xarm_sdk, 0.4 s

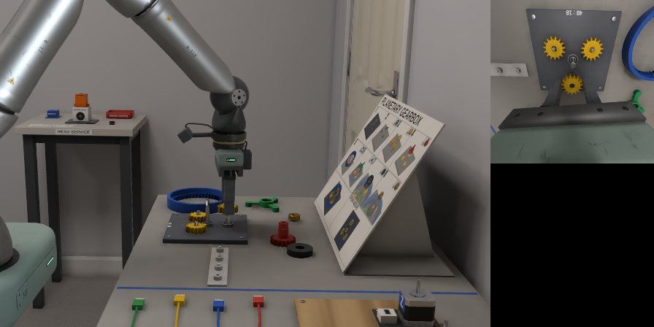R 468 243 55, 0 0 -100, -10 99 0, 40. Base. Camera 480 -973 422, 2 97 -22, 100 -1 2
arm.set_servo_cartesian([467.9, 242.8, 55.1, -180.0, 0.0, -174.1])
arm.set_gripper_position(313)
base.move(0.0, 0.0, 0.0)

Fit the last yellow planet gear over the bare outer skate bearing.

arm.set_servo_cartesian([468.4, 243.0, 30.6, -180.0, 0.1, -174.1])
arm.set_gripper_position(6)
base.move(0.0, 0.1, 0.0)
